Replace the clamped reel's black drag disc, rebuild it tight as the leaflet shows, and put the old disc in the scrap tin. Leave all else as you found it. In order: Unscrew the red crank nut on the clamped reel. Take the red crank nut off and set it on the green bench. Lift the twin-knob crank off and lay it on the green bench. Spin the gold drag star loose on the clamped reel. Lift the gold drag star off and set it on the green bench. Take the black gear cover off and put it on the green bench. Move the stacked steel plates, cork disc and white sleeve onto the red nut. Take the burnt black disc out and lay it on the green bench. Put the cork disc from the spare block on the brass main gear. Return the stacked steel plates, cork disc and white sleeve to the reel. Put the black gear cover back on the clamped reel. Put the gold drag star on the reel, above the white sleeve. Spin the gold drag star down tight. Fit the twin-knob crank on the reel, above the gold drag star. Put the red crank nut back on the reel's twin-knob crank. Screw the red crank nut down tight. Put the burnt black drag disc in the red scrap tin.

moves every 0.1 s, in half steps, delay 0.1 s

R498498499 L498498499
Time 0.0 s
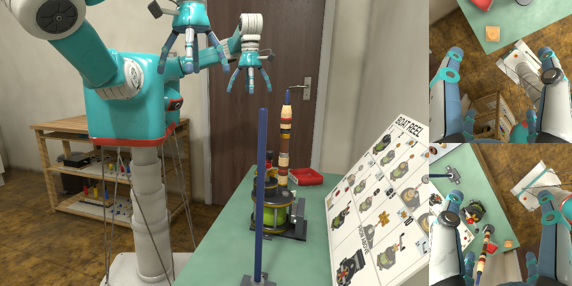C516 R488498395500600500503500600126t500427623i572500623m500572623r428500623e437472351 L530517478500600500497500400126t500573623i573500623m500427623r427500623e515478548

B501500495
B504500482
B508500463
B511499448
R499498497 L501498498 B513497440
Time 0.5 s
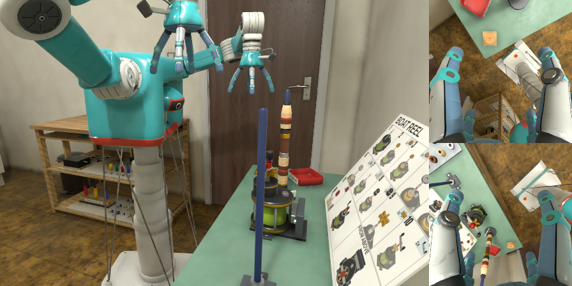C516 R483498391501600500510500599126t500427623i572500623m500572623r428500623e432473351 L530517472500600500490500401126t500573623i573500623m500427623r427500623e520478544

R498498499 L501498498 B514496438
B513494445
B511492457
B509490472
R502498501 B505489488
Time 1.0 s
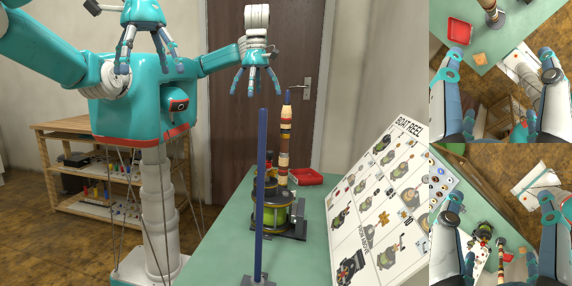C516 R465498382501600500533500594126t500427623i572500623m500572623r428500623e405473355 L530517449500600501467501405126t500573623i573500623m500427623r427500623e536478521

L500498504
R496496503
hold
hold
hold
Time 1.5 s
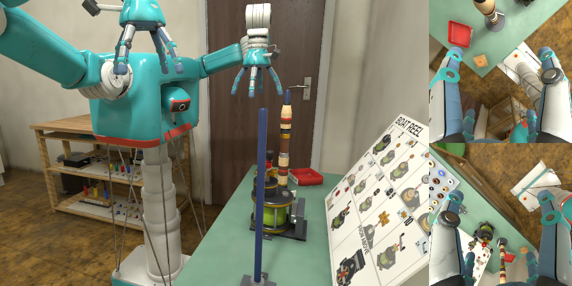C516 R465498382500600500534500594126t500427623i572500623m500572623r428500623e404473355 L531517449500600501467500406126t500573623i573500623m500427623r427500623e539478519

hold
hold
B500500500
hold
hold
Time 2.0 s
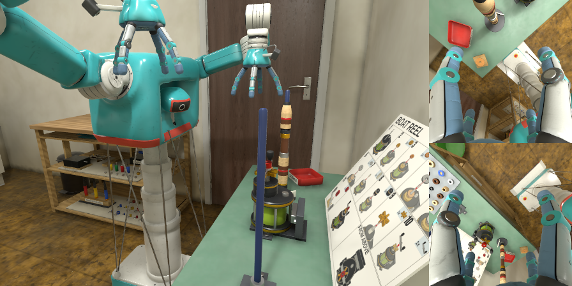C516 R466498382500600500534500594126t500427623i572500623m500572623r428500623e404473355 L531517449500600501467500406126t500573623i573500623m500427623r427500623e539478520

hold
hold
R499498502
hold
hold
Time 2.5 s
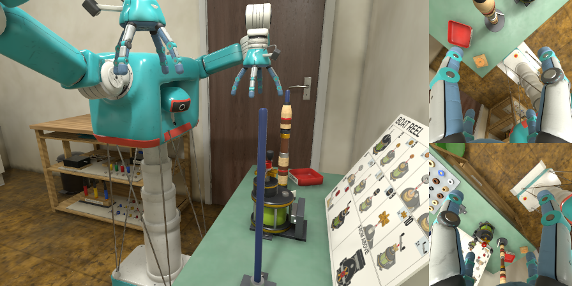C516 R466498382500600500534500594126t500427623i572500623m500572623r428500623e404473355 L531517449500600501467500406126t500573623i573500623m500427623r427500623e538478519

hold
Re501496503
Re501496503
R501508498500498500500t500508500i492500500m500492500r508500500e503508495 L494498508
R500528496t500512500i488500500m500488500r512500500e543578460 L486498525
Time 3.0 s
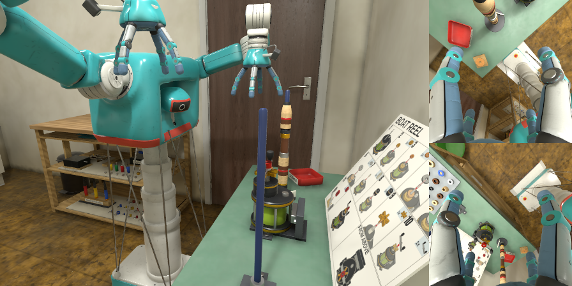C516 R466498382500600500534500594126t500428623i572500623m500572623r428500623e404472355 L531517449500600501467500406126t500573623i573500623m500427623r427500623e539478520

R500550491t500511500i489500500m500489500r511500500 L477498540
R507580485t500509499i490500499m500490499r510500499e533606467 L467500557
R514592484499502502500t500506500i490500500m500490500r510500500e502572486 L460500572
R525592489500506500500t500505500i489500500m500489500r511500500e475498506 L453498582
R546584497498510499500t500505500i488500500m500488500r512500500e460346548 L454500580
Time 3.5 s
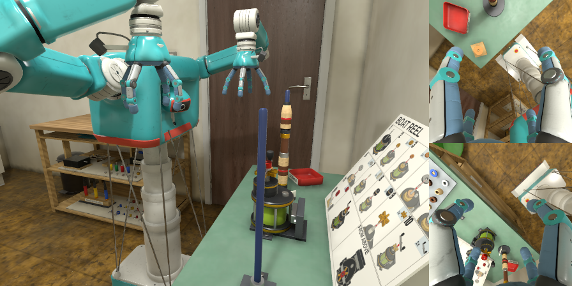C516 R468517378500600501534500594098t500443623i555500623m500555623r445500623e410494348 L523517464500600500467500406126t500573623i573500623m500427623r427500623e543478531

R565568504498512499500t500506500i489500500m500489500r511500500 L457500579
R583552510499518497500t500508500i489500500m500489500r511500500 L458500580
R611548523498518499500t500508500i488500500m500488500r512500500e638364582 L459498574
R627540530498520499500t500509500i488500500m500488500r512500500 L466500564
R629528536501520498500t500508500i488500500m500488500r512500500 L474500547
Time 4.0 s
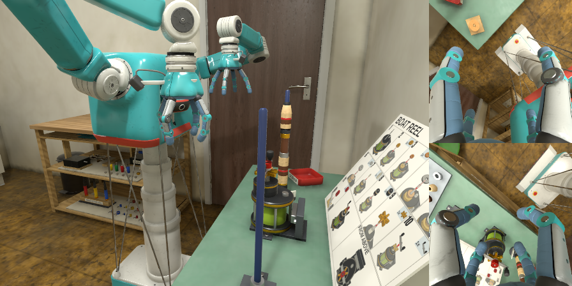C516 R487532380499600499547501588071t500454623i538500624m500538624r462500624e417455365 L512518485500600500467500406126t500573623i573500623m500427623r427500623e547477546

R615514534501520498500t500511500i487500500m500487500r513500500 L482498534
R604508528500520496500t500512500i494500500m500494500r506500500e591548494 L489496515
R600510527499520497500t500512500i494500500m500494500r506500500e579598459
R599510524501520498500t500513500i496500500m500496500r504500500
R589512522501518498500t500505499i489500497m500489497r511500497 L500498500e500500500
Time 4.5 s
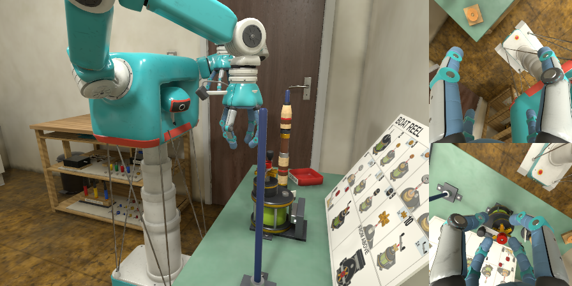C516 R517538388499600500561501579042t500470623i526500624m500526624r474500624e449460369 L509518491500600500467500406126t500573623i573500623m500427623r427500623e547477552

R568514516500514500500t500501500i498500500m500498500r502500500 L497496501e499492502
R544514514497508507500t500502500 Le505492498
R537518515t500503500i503500501m500503501r497500501 Le508496497
Le508498497
Le508498497
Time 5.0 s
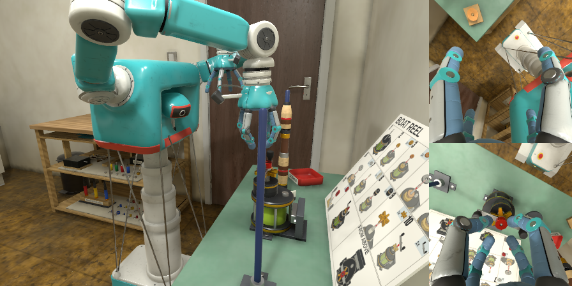C516 R525539390505600502566495575033t500476623i522500623m500522623r478500623e454474366 L509518491500600500467500406126t500573623i573500623m500427623r427500623e546477552

Le508498497
Le508498497
Le508498497
Le508496497
Le508496497
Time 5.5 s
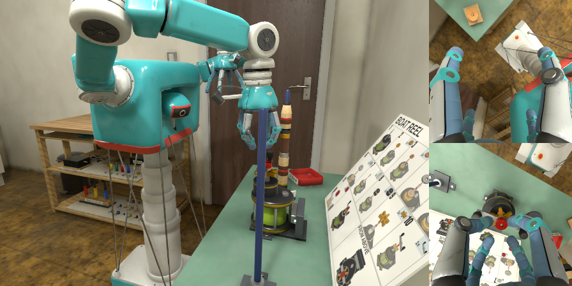C516 R525539390505600502566495575032t500477623i523500623m500523623r477500623e454474366 L509518491500600500467500406126t500573623i573500623m500427623r427500623e546477552

Le508496497
L497496501e508494497
L497494501e508494497
L497496501e508496497
Le508496497
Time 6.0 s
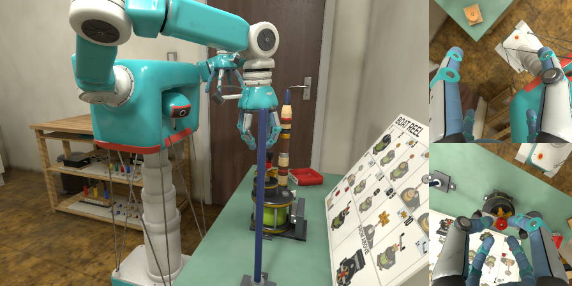C516 R525539390505600502566495575032t500477623i523500623m500523623r477500623e454474366 L509517491500600500467500406126t500573623i573500623m500427623r427500623e546477552

Le508496497
Le508496497
Le508496497
Le508496497
Le508496497
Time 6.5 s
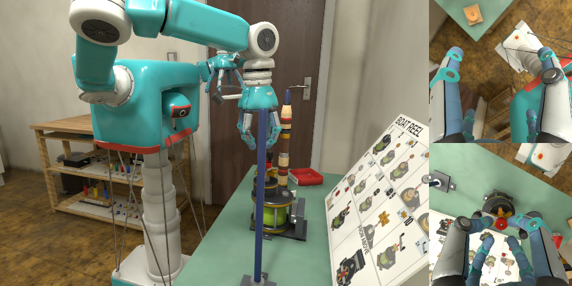C516 R525539390505600502566495575032t500477623i523500623m500523623r477500623e454474366 L509517491500600500467500406126t500573623i573500623m500427623r427500623e546477552

Le508496497
R497496501500500500500
R485490500500498500500
R463484498499496502500e470482493
R438474500499494502500e451468492
R420464500499492502500e432462490
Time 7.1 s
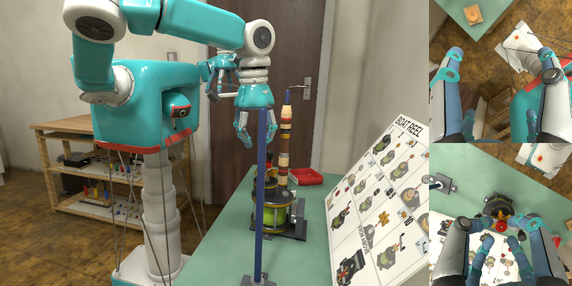C516 R521537390505600502565496576032t500477623i523500623m500523623r477500623e450472365 L509517491500600500467500406126t500573623i573500623m500427623r427500623e546477552

R410460500498490504500e423464491
R405460500498490504500e418478486
R408462499500490504500e421500481
R413464497500490504500e424516478
R428470498498492504500
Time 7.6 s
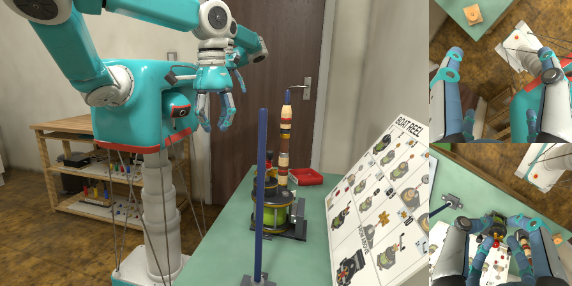C516 R497528389502600501558498582032t500477623i523500623m500523623r477500623e429466361 L509517491500600500467500406126t500573623i573500623m500427623r427500623e546477552

R449476501498496504500
R471484502
hold
R498498499500498500500
hold
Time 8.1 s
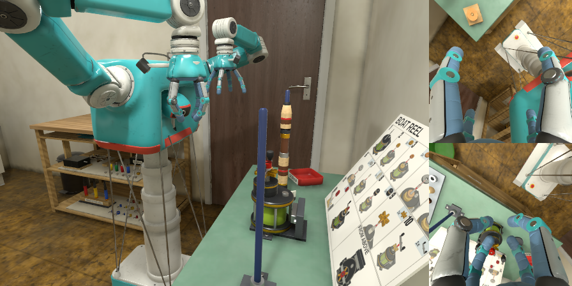C516 R485523389500600500555500584032t500477623i523500623m500523623r477500623e419469358 L509517491500600500467500406126t500573623i573500623m500427623r427500623e546477552

hold
hold
R499498497500502500500
R496496494500504500500
R496494489498504499500
R495492487499506497500
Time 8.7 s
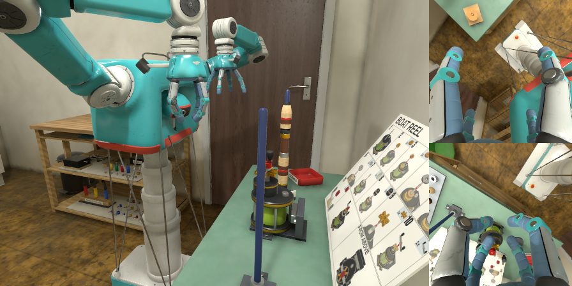C516 R485523388500600500555500583032t500477623i523500623m500523623r477500623e418469358 L509517491500600500467500406126t500573623i573500623m500427623r427500623e546477552

R493492481499508497500e483502499
R492492479497508496500e480502500
R490492478497508496500e479506497
R489492475500510496500e478510496
R490492473500512496500e476512495
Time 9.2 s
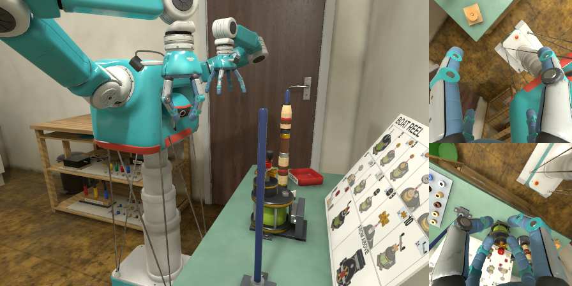C516 R483521383503600498561500579032t500477623i523500623m500523623r477500623e414471358 L509517491500600500467500406126t500573623i573500623m500427623r427500623e546477552

R489494473500512496500e478516494
R490496473502512496500e477520492
R490498473503512495500e480522491
R491502476504510495500
R492504479504508495500
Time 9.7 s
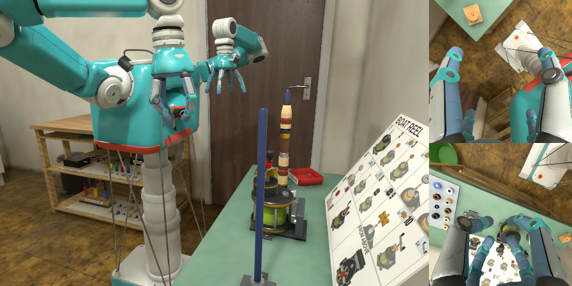C516 R481520375507600499570496572032t500477623i523500623m500523623r477500623e407475356 L509517491500600500467500406126t500573623i573500623m500427623r427500623e546477552

R496506480506508496500
R500508487508508497500e497534488
R504510491507506499500e503540484
R509512495508504497500e510544483
R513514500508502497500e515540483
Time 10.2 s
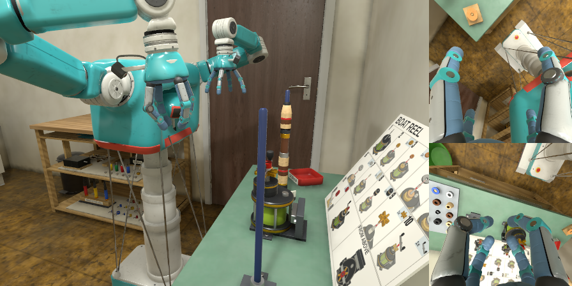C516 R480523370511599504574489566032t500477623i523500623m500523623r477500623e405484352 L509518491500600500467500406126t500573623i573500623m500427623r427500623e546477552

R515514505507498499500e522532486
R519512511506496501500e528532487
R522512515505494503500e535532487
R525510518504492502500e538526489
R525508523502492501500e542520491
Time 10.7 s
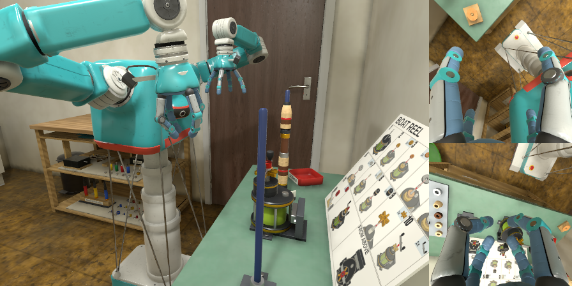C516 R485527372511599511573485566032t500477623i523500623m500523623r477500623e412494348 L509518491500600500467500406126t500573623i573500623m500427623r427500623e546478552

R526506525501492503500e545514492
R528506526500490504500e546508495
R527504528498488504500e547504498
R525498527496488503500e545500499
R521496525495488502500e546498501
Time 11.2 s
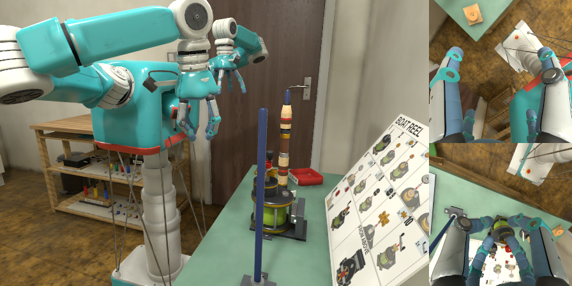C516 R493530378507599513567486572032t500477623i523500623m500523623r477500623e425498346 L509518491500600500467500406126t500573623i573500623m500427623r427500623e546478552

R519498525494490504500e543496502
R519498525492490503500e541486506
R516494523492490503500e535486505
R512494521492492503500e532486506
R512494517493494501500e528488506
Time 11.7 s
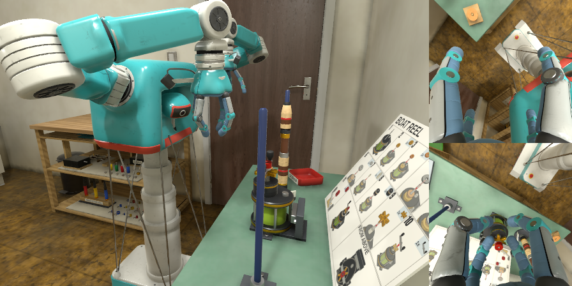C516 R498529385502600507560493580032t500477623i523500623m500523623r477500623e437495347 L509518491500600500467500406126t500573623i573500623m500427623r427500623e546477552

R509494513495494502500e523490507
R508494511495494502500e520490505
R505494509496496500500e515492505
R503494508496498500500e510494502
R500496504497498501500e505494503
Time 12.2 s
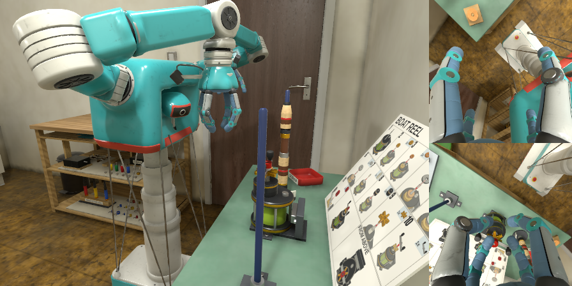C516 R501528388500600501556499583032t500477623i523500623m500523623r477500623e443492349 L509517491500600500467500406126t500573623i573500623m500427623r427500623e546477552

Re502496501
hold
hold
hold
R499498502
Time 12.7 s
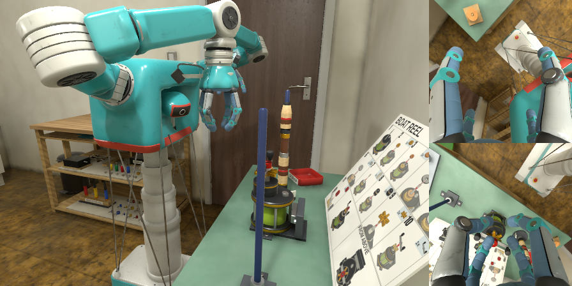C516 R501528389500600500555500583032t500477623i523500623m500523623r477500623e444492349 L509517491500600500467500406126t500573623i573500623m500427623r427500623e546477552

hold
hold
R497494501
hold
R497496501
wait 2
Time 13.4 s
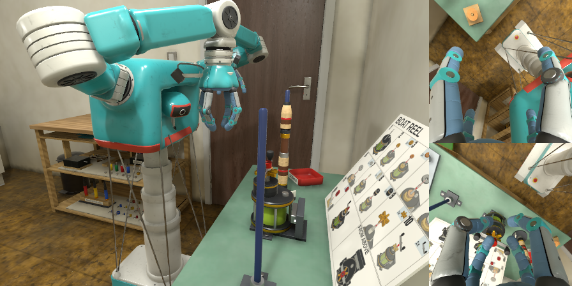C516 R501528389500600500555500583032t500477623i523500623m500523623r477500623e444491349 L509517491500600500467500406126t500573623i573500623m500427623r427500623e546477552

R516504503500502500500e515500505
R535510505500506500500e529496509
R555516506500508500500e543504511
R569522508498510499500e560510519
R575528509498512499500e565520521
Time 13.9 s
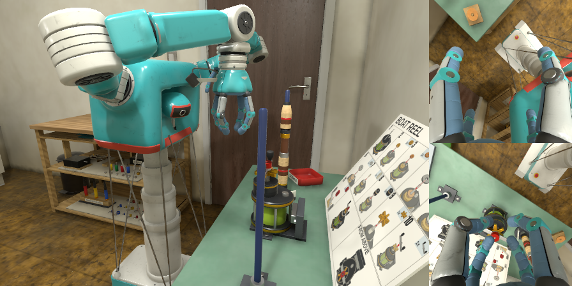C516 R511531390500600500559500581032t500477623i523500623m500523623r477500623e450491351 L509517491500600500467500406126t500573623i573500623m500427623r427500623e546477552

R578528508501512498500
R569534508501510498500
R554540507498508499500
R531536504
R510530502
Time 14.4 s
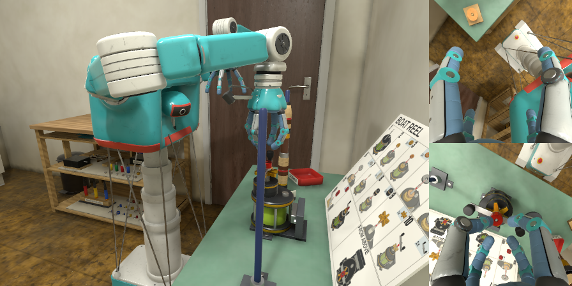C516 R530541391500600500566500575032t500477623i523500623m500523623r477500623e466497357 L509518491500600500467500406126t500573623i573500623m500427623r427500623e546477552

R498514499
R497502501
hold
hold
R495506491500490500500
R493516486500482500500
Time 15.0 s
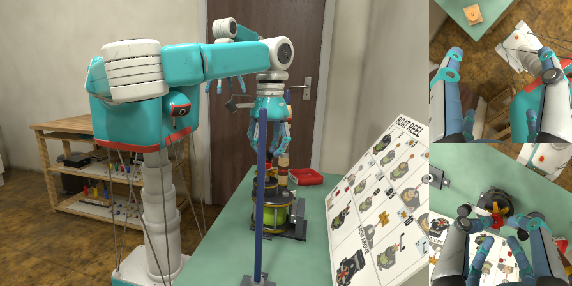C516 R530544391500600500567500575032t500477623i523500623m500523623r477500623e467500358 L509517491500600500467500406126t500573623i573500623m500427623r427500623e546477552

R494524489502488501500
R497526496500496500500t500504500i495500500m500495500r505500500
R498518499t500510500m500494500r506500500
Rt500508500i494500500
Ri494500500m500494500r506500500
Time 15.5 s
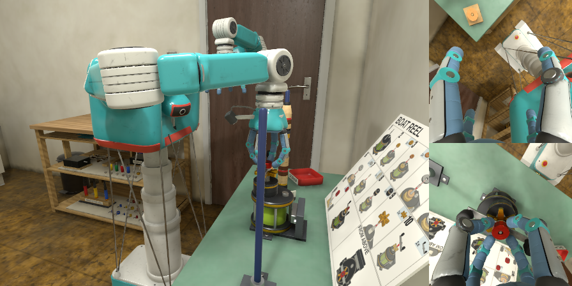C516 R530551389500600500560500580026t500481623i520500624m500520624r480500624e466503357 L509517491500600500467500406126t500573623i573500623m500427623r427500623e546477552

R499498502t500501499i498500499m500498499r502500499
Rt500513493i482500490m500481490r518500490
Rt500524485i469500478m500468477r532500477
R499498502500492500500t500528480i463500470m500463470r537500470
R499496502502450501500t500529479i462500468m500461468r538500468
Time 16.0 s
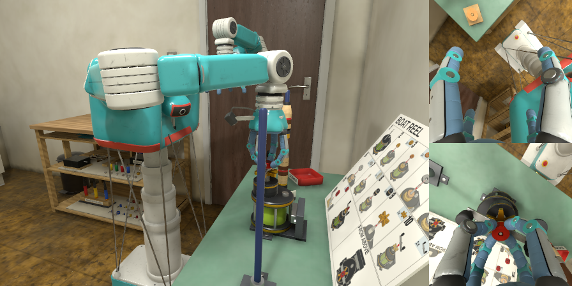C516 R530551389500600500559501581019t500484623i516500623m500517623r484500623e466503357 L509517491500600500467500406126t500573623i573500623m500427623r427500623e546477552

R499496502502406501500t500530477i461500466m500461466r539500466
R499496502502388501500
R497496501502384501500
R497494501502382501500m500460465
R497494501500384500500
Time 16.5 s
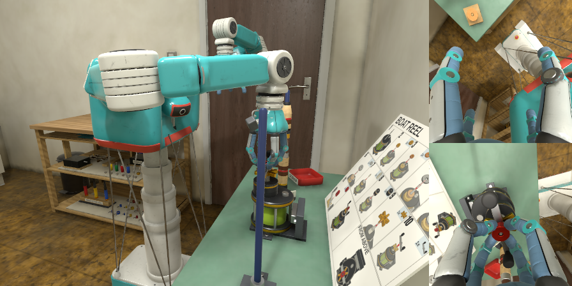C516 R530551389499600500473500596018t500485622i516500622m500517623r484500622e466503357 L509517491500600500467500406126t500573623i573500623m500427623r427500623e546477552

R497496501500382500500
R497496501502382501500
R497494501502384501500
R497494501502384501500
R497496501500382500500
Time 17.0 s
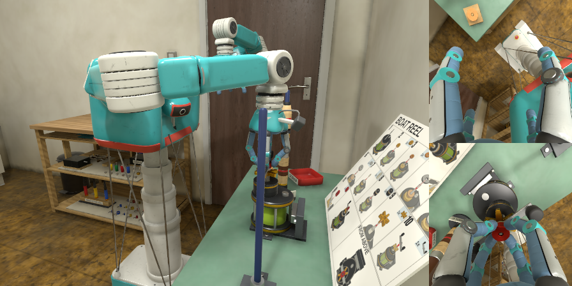C516 R530551389500600500402500518018t500485622i516500622m500517623r484500622e466504357 L509517491500600500467500406126t500573623i573500623m500427623r427500623e546477552

R497496501500382500500
R497494501502382501500
R497496501501384503500
R497496501500382500500
R497494501500384500500
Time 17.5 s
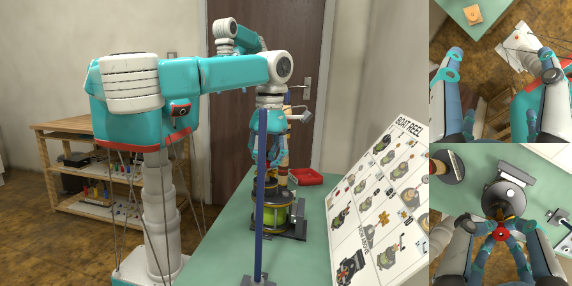C516 R530551389500600500441500419018t500485622i516500622m500517623r484500622e466504357 L509517491500600500467500406126t500573623i573500623m500427623r427500623e546477552

R498494499502384501500
R498496499501382503500
R498496499500384500500
R498494499500384500500
R498494499500384500500
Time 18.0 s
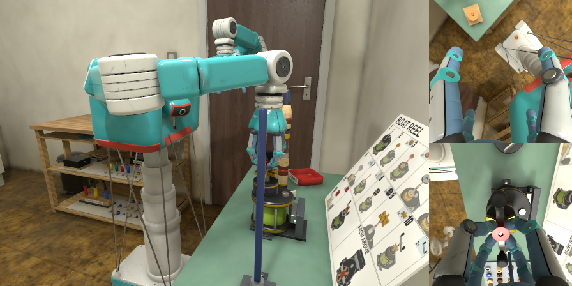C516 R529551389500600500546500411018t500485622i516500622m500517623r484500622e466505356 L509517491500600500467500406126t500573623i573500623m500427623r427500623e546477552

R500496500500384500500
R500496500502382501500
R500496500501382503500t500523485i468500477m500467476r532500477
R499496502500382500500t500509496i487500494m500487494r513500494
R499496502500392500500t500499500i501500500m500501500r499500500
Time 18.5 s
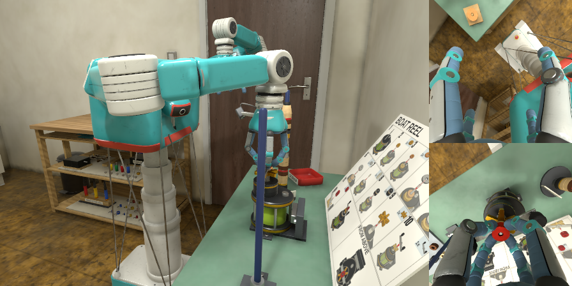C516 R529551389500600500600500502019t500484622i516500622m500517623r484500622e466505357 L509517491500600500467500406126t500573623i573500623m500427623r427500623e546477552

R499496502500432500500t500498500i502500500m500502500r498500500
R499496502500476500500t500498500i502500500m500502500r498500500
Rt500499499
hold
R497496501500508500500r500500499
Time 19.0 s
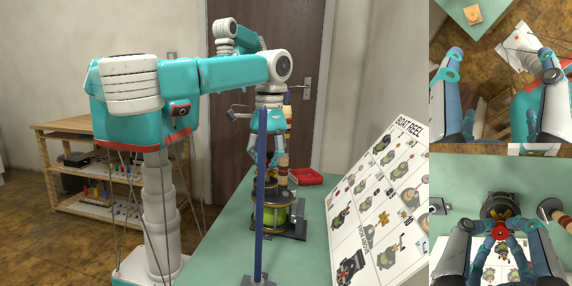C516 R530551389500600500591500542025t500481623i519500623m500519623r481500623e466505357 L509517491500600500467500406126t500573623i573500623m500427623r427500623e546477552

R497494501500550500500
R499490502500594500500
R500488500498612499500
R498488499498616499500e500488500
R497492501498616499500
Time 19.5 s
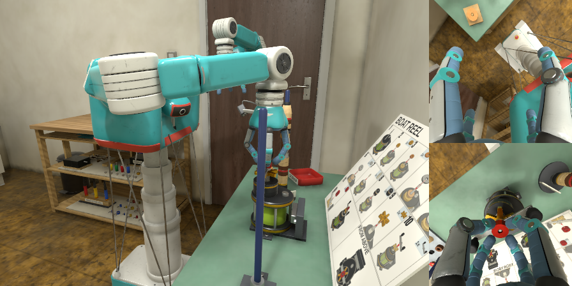C516 R530549389500600500597500474025t500481622i519500623m500520623r480500622e466504357 L509517491500600500467500406126t500573623i573500623m500427623r427500623e546477552

R497496501498618499500t500499501i501500500m500501500r499500501
R499498502499618497500
R500498500499618497500t500498501i502500500
R498496499501616498500m500501500r499500500
R498496499500616500500
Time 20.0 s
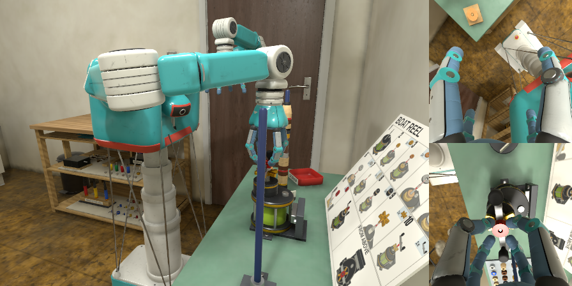C516 R530549389500600500519500402027t500480623i520500623m500521623r479500623e466503357 L509517491500600500467500406126t500573623i573500623m500427623r427500623e546477552

R497498501498618499500
R497498501498616499500
R497496501498618499500
R498496499498618499500e498492499
R499498502499616497500
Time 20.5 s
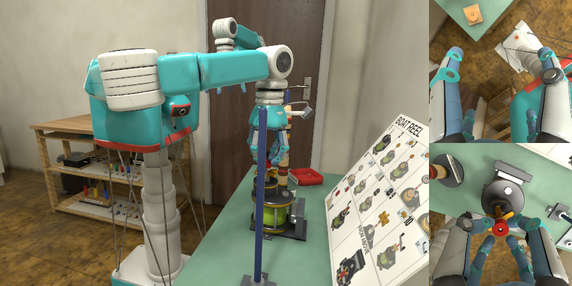C516 R529549389499600500420500440029t500479623i521500623m500521623r479500623e466503357 L509517491500600500467500406126t500573623i573500623m500427623r427500623e546477552

R499498502499616497500
R498498499498616499500
R498496499500616500500
R497496501500618500500
R497498501498616499500
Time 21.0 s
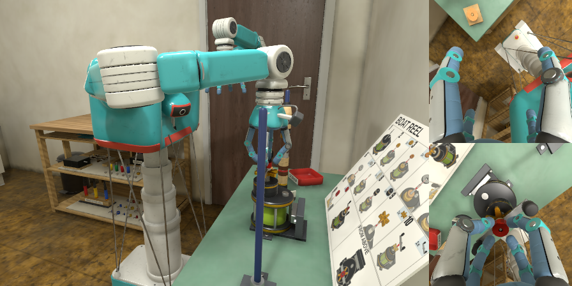C516 R530549389500600500410500545029t500479623i521500623m500521623r479500623e466502357 L509517491500600500467500406126t500573623i573500623m500427623r427500623e546477552

R497502501498616499500
R499504502498618499500
R500506500498618499500
R498506499498616499500t500504500i496500500m500496500r504500500e498496499
R497502501499616497500t500505500i495500500m500495500r505500500
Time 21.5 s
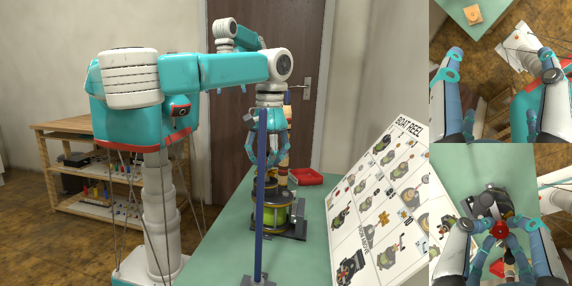C516 R530550389500600500501500600029t500479623i521500623m500521623r479500623e466502357 L509517491500600500467500406126t500573623i573500623m500427623r427500623e546477552

R499498502499608497500t500505500m500495500
R497498501500566500500t500501500i495500500m500494500r505500500
R497498501500524500500t500505497i494500497m500494497r506500497
R497498501500504500500t500511494i486500492m500486492r515500492
Rt500517491i479500487m500478487r522500487
